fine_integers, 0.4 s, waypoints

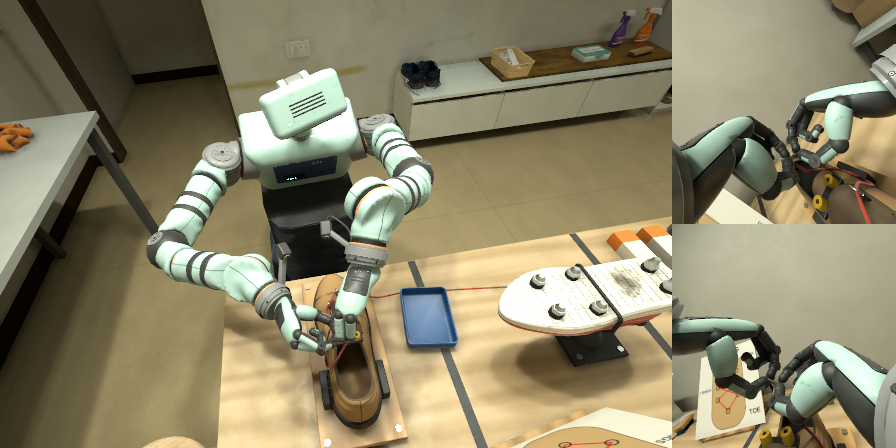R 797 -24 185, 37 90 -24, 90 -28 33, 0, tips 15 30 91, 16 44 92, 6 37 57. L 799 -13 190, 27 -14 -95, -85 43 -30, 0, tips 15 -31 90, 16 -43 92, 6 -37 55. Base. Camera 1032 -52 705, -67 10 -74, 21 98 -6
79697,-2403,18473,-15504,-14823,-15286,0,1499,2985,9099,1597,4430,9167,576,3655,5659,79859,-1305,19026,-15472,25180,-3888,0,1514,-3065,9007,1627,-4348,9170,563,-3740,5541,0,0,0

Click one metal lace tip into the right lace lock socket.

79702,-2396,18460,-15509,-14826,-15275,778,1497,2416,9062,1484,5271,9169,577,3705,5918,79856,-1299,19032,-15467,25180,-3882,0,1551,-3348,8870,1665,-4043,8936,562,-3689,5607,8,7,4
